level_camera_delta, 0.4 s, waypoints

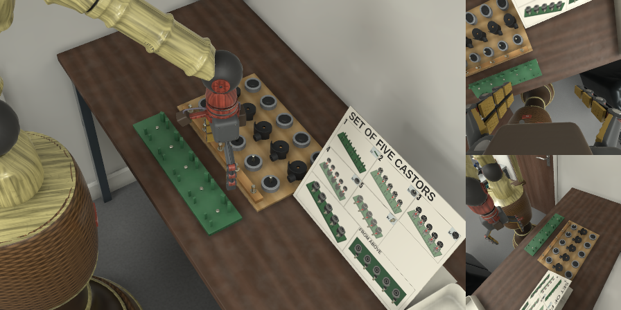R -28 1196 969, 0 100 0, 23 0 -97, 132. Base. Camera 1491, 0 77 64, 100 1 0

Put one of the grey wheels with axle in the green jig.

R492530564500495500460 B500500500
